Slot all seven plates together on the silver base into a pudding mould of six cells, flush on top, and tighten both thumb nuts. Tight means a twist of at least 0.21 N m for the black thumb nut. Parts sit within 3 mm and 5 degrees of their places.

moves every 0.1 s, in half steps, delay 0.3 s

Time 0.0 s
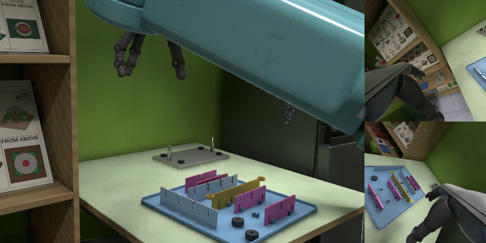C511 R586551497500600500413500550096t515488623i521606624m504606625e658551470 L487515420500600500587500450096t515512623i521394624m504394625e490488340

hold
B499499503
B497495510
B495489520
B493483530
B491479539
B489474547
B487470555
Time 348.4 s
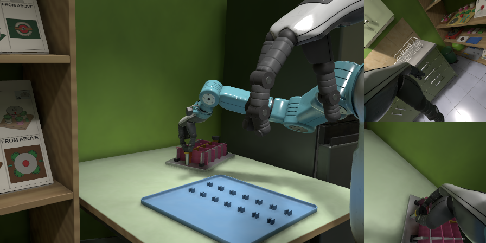C511 R507587569500600500449500586010t517529624i517563625m506545562e590550528 L529521346501600500584499554096t515512623i521394624m504394625e592511313

R500498500500534500500
R500498500500534500500
R500498500500534500500
R500498500500534500500e470488502
R499498498500536500500
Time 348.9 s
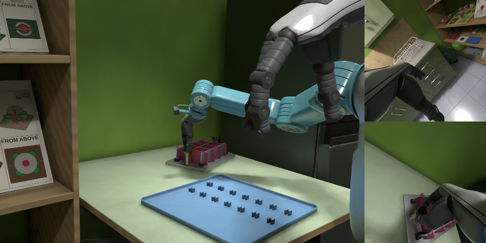C511 R507587569500600500479500598011t517529624i517563625m506545562e584550527 L529521346501600500584499554096t515512623i521394624m504394625e592511313

R500498500502536499500
R500498500502534499500
R500498500500534500500e468490497
R500498500500536500500
R500498500500528500500
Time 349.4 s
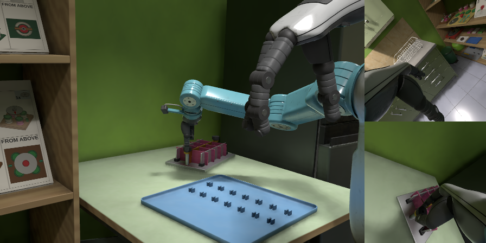C511 R507587569501600501511499599010t517529624i517563625m506545562e576549527 L529521346501600500584499554096t515512623i521394624m504394625e591511313

hold
hold
Rt503523492i502479492
Rt501508498i500493498
Rt500499500i500501500
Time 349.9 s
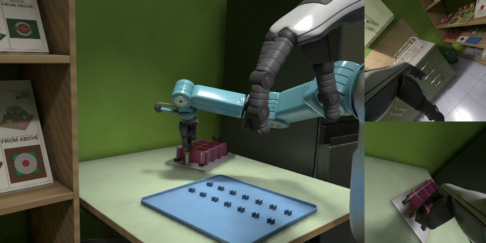C511 R507587569500600500533500594010t517529624i517563625m506545562e569547526 L529521346501600500584499554096t515512623i521394624m504394625e591511313

Rt500499500i501501500
Rt501499500i501501500
Rt500498500i500502500
Rt500495500i500505500m500499502
Rt499494500i499506500m500499505
Rt499497500i499504500m500499506
Rt499499500m500500506
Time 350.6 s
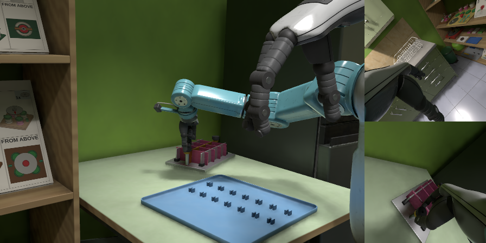C511 R507587569500600500533500595015t517526625i517566626m506545562e569547526 L529521346501600500584499554096t515512623i521394624m504394625e591511313

R500500500500498500500i499501500m500500506
R500500500500486500500m500500505
R500500500500470500500t499501500
R500502500500452500500e547506508
R500500500500438500500m500500501
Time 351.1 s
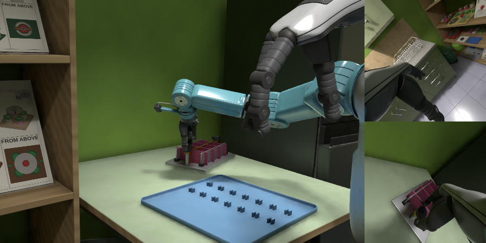C511 R507587569500600500531500595022t516521625i516572626m506544571e570547526 L529521346501600500584499554096t515512623i521394624m504394625e592511313

R500500500498430501500
R499500498498430501500
R500500500498430501500e552500504
R500500500500430500500
R500500500500430500500
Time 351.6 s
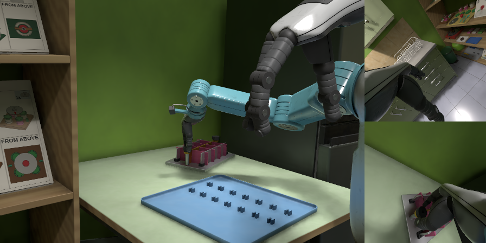C511 R507587569501600500480500598021t515522625i516572626m506544574e581549528 L529521346501600500584499554096t515512623i521394624m504394625e592511313

R498500501498430501500
R500500500498430501500
R500500500500430500500
R500500500501428502500
R500500500500428500500
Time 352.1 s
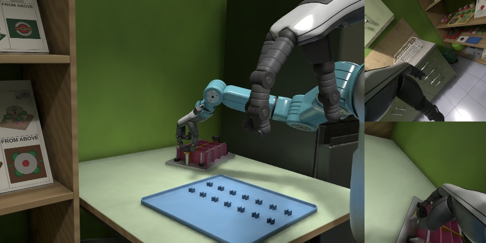C511 R507587569501600500424501566021t515522625i516572626m506544574e592549528 L529521346501600500584499554096t515512623i521394624m504394625e592511313

R499500498500430500500
R499500498500432500500
R499500498500442500500
R499500498500458500500
R500500500500478500500
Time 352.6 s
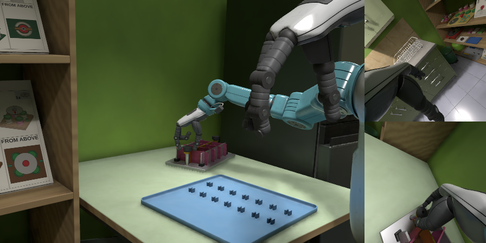C511 R507587569500600500400500506021t515522625i516572626m506544574e589547529 L529521346501600500584499554096t515512623i521394624m504394625e592511313

hold
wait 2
Rt500505500i500494500
hold
Rt500505500i500494500
Rt500500499i500494500
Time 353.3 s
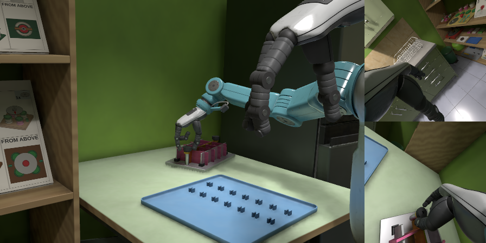C511 R506587568500600500402500481021t515522625i516572626m506544574e582545529 L529521346501600500584499554096t515512623i521394624m504394625e592511313

Rt500499500i500494500
Ri500493500
Rt501507499i501493498
Rt502519495i503483493m500500497
Rt503529490i505474487
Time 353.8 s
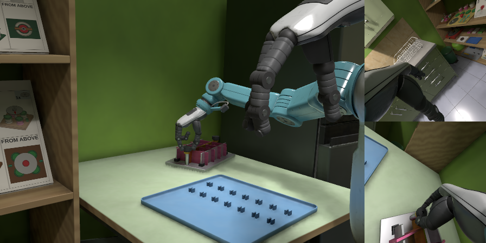C511 R506587569500600500402500481014t515525624i516564626m506544574e582545529 L529521346501600500584499554096t515512623i521394624m504394625e592511313

Rt503530489i505472487m500500497
R500498500500508500500i505472487m500500497
R500498500500522500500m500500497
R500500500500532500500m500500497
R500500500500534500500m500500497
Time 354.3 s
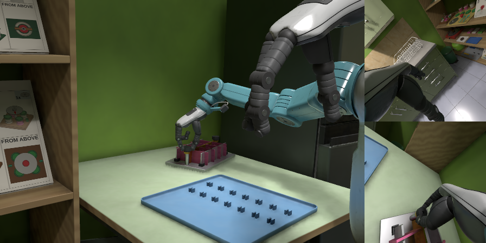C511 R506587568500600500402500481011t515527624i515562625m506544571e582545529 L529521346501600500584499554096t515512623i521394624m504394625e592511313

R501498502500534500500
R501500502500536500500m500500497
R500500500500536500500e526498500
R502498499501534502500m500500497
R500498500500534500500
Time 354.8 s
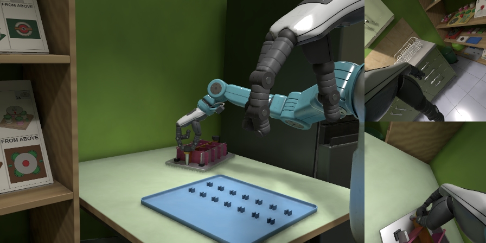C511 R506587569500600500400500507011t514527624i516562625m507544567e588547529 L529521346501600500584499554096t515512623i521394624m504394625e592511313

R501500502500536500500
R502500499500536500500e504516494
R502500499500536500500
R500498500500534500500
R503498501500534500500
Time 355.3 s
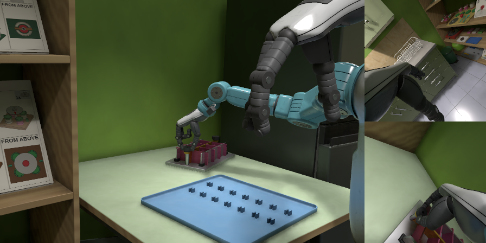C511 R506587569500600500409500542010t514528624i516562625m507544563e593547529 L529521346501600500584499554096t515512623i521394624m504394625e591511313

R502500499500536500500
R502500499500536500500
R502498499500534500500t505528490i504472488m500501499
R502498499500534500500
R502498499500536500500
